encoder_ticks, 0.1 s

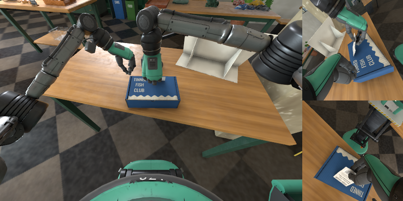R joints 101 19 -88 88 96 -99 -107, 494 -31 951, 52 -11 -85, -85 1 -52, 0, tips 15 40 124, 21 51 125, 3 50 125, -13 47 122, -28 49 109. L joints 65 33 -41 86 84 -87 -44, 549 112 940, 1 0 -100, -14 99 0, 0, tips 14 -41 124, 21 -51 126, 4 -49 125, -13 -51 122, -28 -53 109. Torso joints 224. Base. Head 0 46. Camera 143 0 1264, 58 0 -81, 0 -100 0
3194,2269,1047,3052,3135,917,835,0,15,40,124,21,51,125,3,50,125,-13,47,122,-28,49,109,2790,2426,1584,3024,3007,1056,1553,0,14,-41,124,21,-51,126,4,-49,125,-13,-51,122,-28,-53,109,224,0,0,2048,2047,2570

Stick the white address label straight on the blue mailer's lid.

3195,2266,1048,3044,3138,915,831,0,16,53,119,20,42,121,4,45,123,-13,47,122,-28,49,109,2790,2427,1584,3024,3007,1056,1553,0,15,-45,122,21,-48,125,4,-49,125,-13,-52,122,-28,-53,109,224,0,0,2048,2047,2570
